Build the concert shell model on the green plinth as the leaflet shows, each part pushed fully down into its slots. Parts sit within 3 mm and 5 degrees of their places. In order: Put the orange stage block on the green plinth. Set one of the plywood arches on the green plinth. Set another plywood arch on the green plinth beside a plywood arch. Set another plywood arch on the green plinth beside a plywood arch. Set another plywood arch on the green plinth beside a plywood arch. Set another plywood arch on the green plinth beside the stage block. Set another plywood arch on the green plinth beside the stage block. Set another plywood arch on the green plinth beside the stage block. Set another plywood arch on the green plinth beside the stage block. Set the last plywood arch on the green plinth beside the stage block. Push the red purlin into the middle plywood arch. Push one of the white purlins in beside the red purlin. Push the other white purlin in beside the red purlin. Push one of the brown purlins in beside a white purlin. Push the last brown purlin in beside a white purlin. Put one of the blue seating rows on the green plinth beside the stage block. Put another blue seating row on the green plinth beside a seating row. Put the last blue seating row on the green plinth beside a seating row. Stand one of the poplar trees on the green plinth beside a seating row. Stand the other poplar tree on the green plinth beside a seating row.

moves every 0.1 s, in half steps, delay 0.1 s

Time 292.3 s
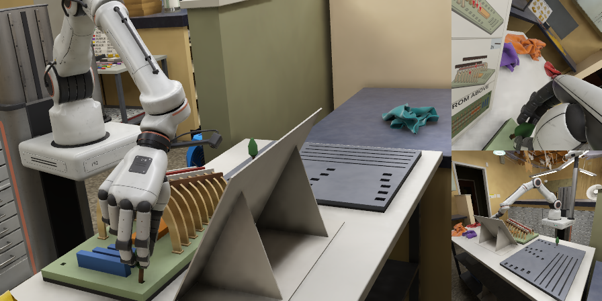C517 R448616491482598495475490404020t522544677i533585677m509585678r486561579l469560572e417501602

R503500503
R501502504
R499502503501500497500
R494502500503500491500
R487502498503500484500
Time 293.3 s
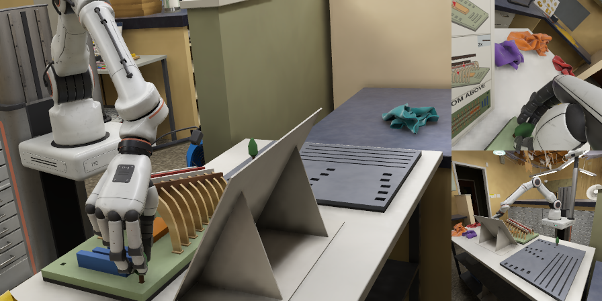C517 R446620490498600499475499403020t521544677i533585678m509585678r486561579l469560572e411499601

R499506503
hold
Rt500512497i499496499
Rt500513497m500492497
Rt500515497i499495499
R499498503t500515496
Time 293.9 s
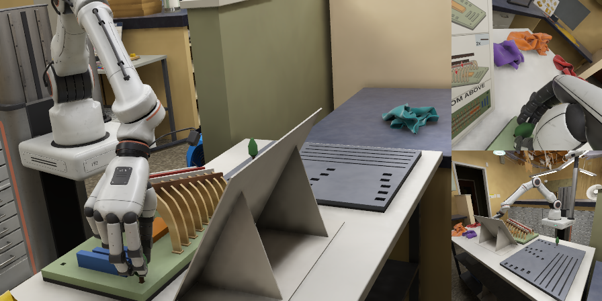C517 R446620490498600499475499403019t521544676i534585678m509585677r486561579l469560572e411499601

hold
Rm499491496
hold
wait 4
Rt501511497i499496498m500493497
Rt500504499i500498499m500497499
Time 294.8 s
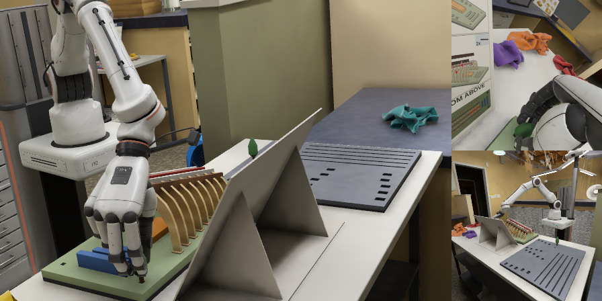C517 R446620490498600499475499403019t521545676i534585678m509585678r486561579l469560572e411499601

R498504501t500499500i500501500m500501500
Rt500499500
Rt500499500i500502500m500502500
R501498502t500498500i500503500m500503500
Rt500495500i500507500m500506500r500499501l500499501
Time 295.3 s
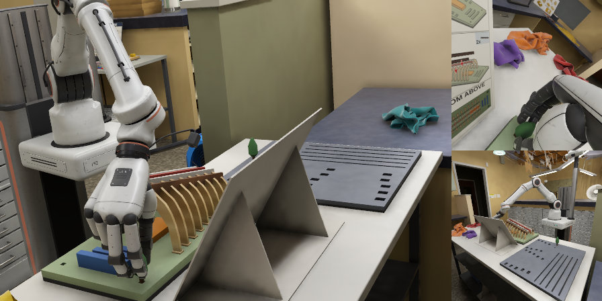C517 R446621490498600499475499403024t521542677i534587678m509588678r486561579l469560572e411500601

Rt500494500i500508500m500508500r500498506l501497504
Rt500496500r500498505l501496506
Rr500498509l501498507
hold
Rt501500500r500500505l501500502
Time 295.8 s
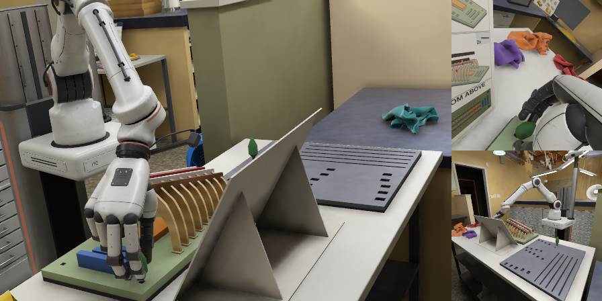C517 R446621490498600499475499403038t521537677i534595678m509596678r486558589l469556580e411500601

R499496503r500500503l501500502
R499482503r500500503l500500502
R498464501l500500503
R500446500r500499502
R501436504502500499500l501500502
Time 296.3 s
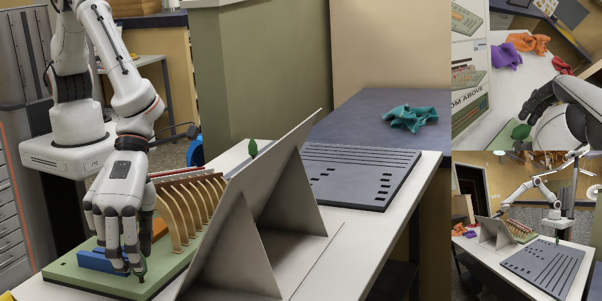C517 R446614490498600499475498403038t522537677i534595678m509596678r486557593l469556584e410497603

R513436521502502499500
R528440542
R541450565501504502500
R550466581
R555478590500504500500
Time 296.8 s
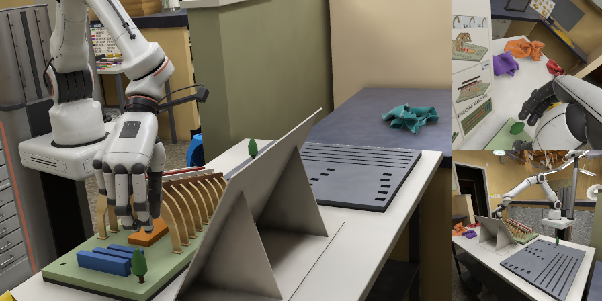C517 R455600503498600499472498404038t522537677i534595678m509596678r486557594l470556585e410489614

R554486592502506499500
R553490596
R551494597503504501500
R549496596503504501500
R547496596503504501500
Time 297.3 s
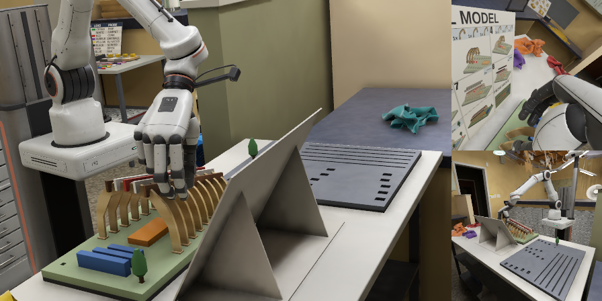C517 R470597528499600498468498405038t522537677i534595678m509596678r486557594l470556585e412484627

R546498599504504499500
R545500597504504499500
R544502599503504501500
R542500600503504501500
R538502601502504499500
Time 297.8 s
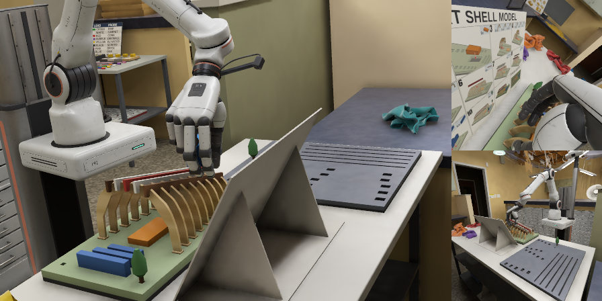C517 R483597555499600498464498407038t522537677i534595678m509596678r486557594l470556585e415481637

R536504602504504499500
R534504602504504499500
R532504603502504499500
R532504601503504501500
R530504602504504501500
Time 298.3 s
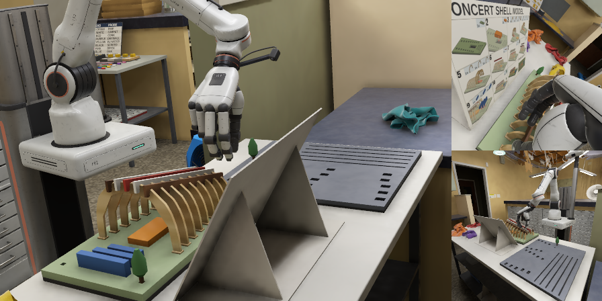C517 R493598583499600498460498409038t522537677i534595678m509596678r486557594l470556585e418481645

R529504604504504499500
R527504605502504499500
R525506605503506501500
R522508604
R520508603504504499500
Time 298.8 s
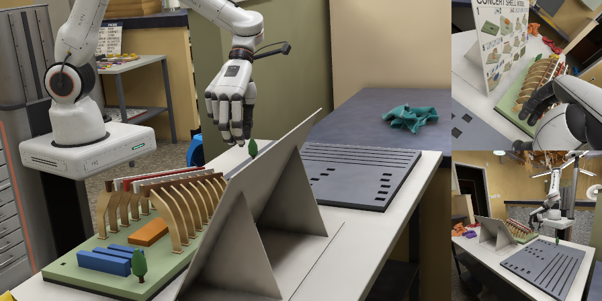C517 R501599612499600498456498410038t522537677i534595678m509596678r486557594l470556585e423483654

R518508603502504499500
R516510604502504499500
R514512605504504499500
R513514603504504499500
R511516595502504499500
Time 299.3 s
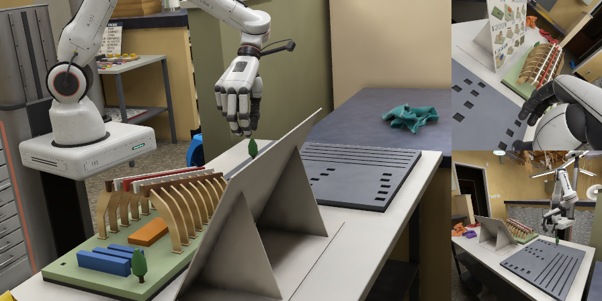C517 R506602640500600498452499412038t522537677i534595678m509596678r486557594l470556585e429486663

R506520572
R504520545503502501500
R500514521
R500506506504500499500
hold
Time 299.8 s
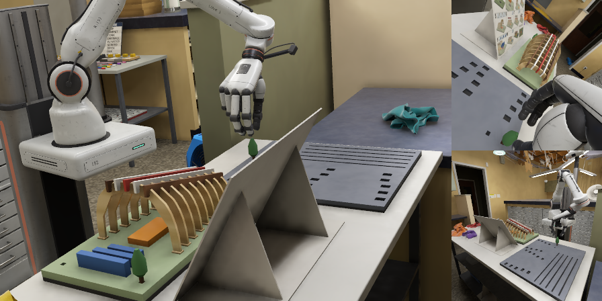C517 R508606652500600499450499413038t522537677i534595678m509596678r486557594l470556585e433489668

hold
R497512497
R497526497
R497534497499500498500
R497536499
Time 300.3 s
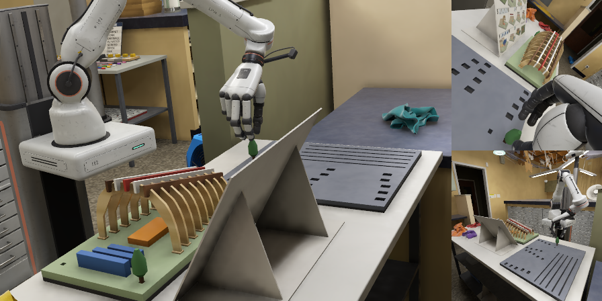C517 R508611652500600499450500413038t522537677i534595678m509596678r486557594l470556585e435490668

R496538501
R498536501
R497528499
R497520499
R497508499
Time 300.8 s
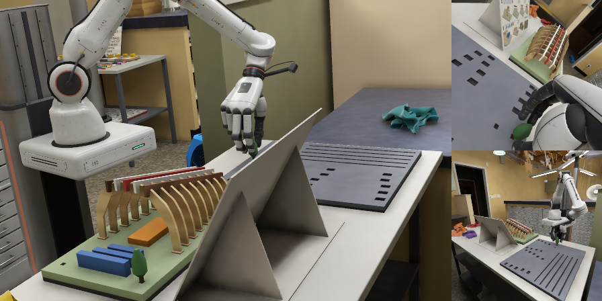C517 R508620652501600499450500413038t522537677i534595678m509596678r486557594l470556585e439494669

hold
hold
Rt500503500i500499500m500498500
Rt500505500i500496500m500495500
hold
Rt500504500i500496500m500495500
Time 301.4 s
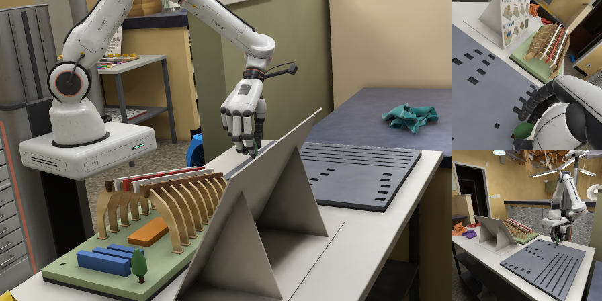C517 R508621652501600500450500413030t522541677i534592678m509592678r486557594l470556585e439494669

Rt500504500i500496500m500495500
Rt500504500m500495500
Rt499504500i500496500m500495500
Rt499499500i500496500m501500500
Rm500501500
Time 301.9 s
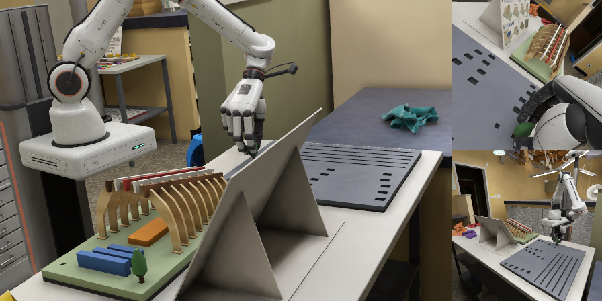C517 R508621652501600500450500413022t521544677i534587678m509587678r486557594l470556585e439494669

Rt500505499i499500500m500498499
Rt501512497i499499499m500494498r500501497l500500497
Rr500500496l501500496
Rt501511497i499496499m500494498r500500496
Ri499495499m499493498r500500496l501501496
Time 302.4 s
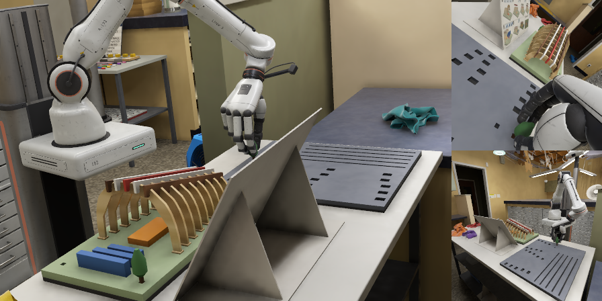C517 R508621652501600500450500413020t522546676i533587678m509587678r486557590l470556581e439494669

Rr500500496
R498486501r499500496l501501497
R495474497r499501496l500501497
R480464483
R458460467501500502500t500511497m500494497r500501496l500501497
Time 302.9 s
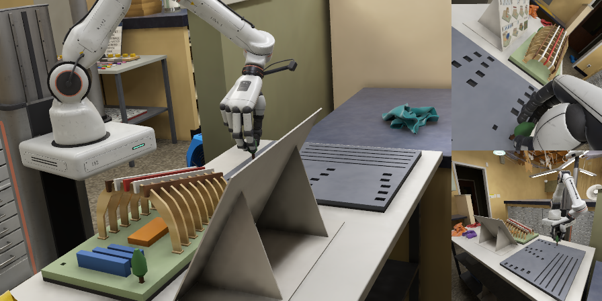C517 R506616650501600499450500413020t522546676i533587678m508586678r486557584l470558576e435491668

R438460450t500512497r500501496l500501497
R426466439499502503500t500513497i499494498m500493497l500501497
R423472434497502505500t501515496m500492497r500502498l500501498
R422474430
R421474428497500505500r499502499
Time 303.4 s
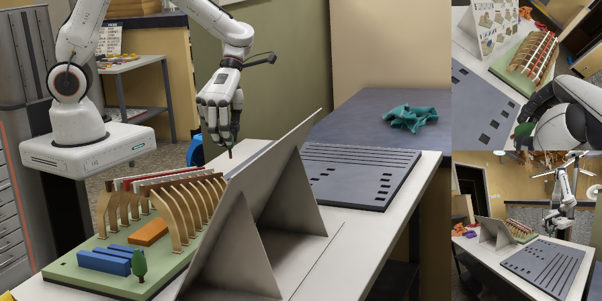C517 R487607634499600500450499413019t522546677i533586678m509586678r486559580l469559572e419480660

R423476428497500505500r499502499
R425478427497500505500
R427478427495502506500
R428478424495502506500
R430480423
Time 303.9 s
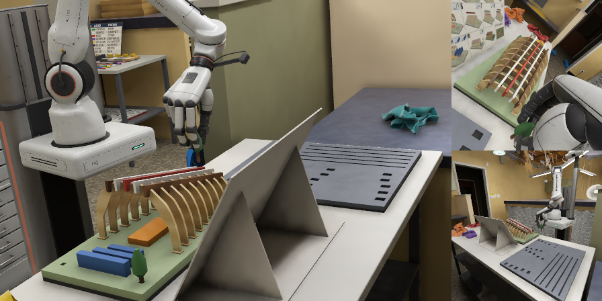C517 R466601614496600499450497413019t522546677i533586678m509586678r485561579l469559572e401474656

R431480421497500505500
R431480421495500506500
R432480418495500506500
R434482418495500506500
R438482417
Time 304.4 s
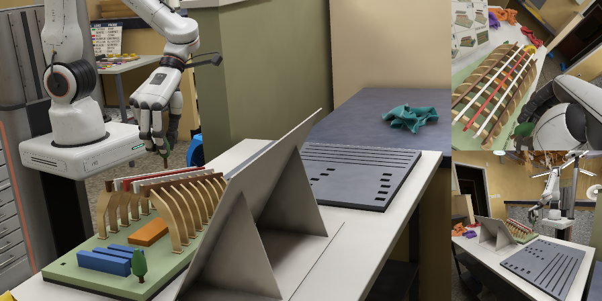C517 R447596592492600499451495413019t522546677i533586678m509586678r485561579l469559572e388472655

R440482416495502504500
R440484414495502506500
R441486412
R445488410493500504500
R445488410493500504500
